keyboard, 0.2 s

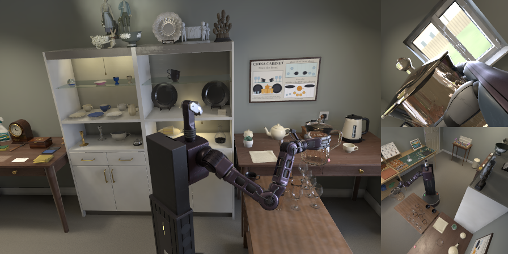R 614 549 1249, 54 2 84, 84 -7 -53, 81, tips 11 -11 102, 17 97 99, 3 94 103, -11 95 100, -26 99 77. Base. Camera 1790, -2 35 94, 100 6 0

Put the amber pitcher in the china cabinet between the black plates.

> x1 thumb 1 -1 1 index 1 1 1 middle -1 0 0 B 2 31 0.6
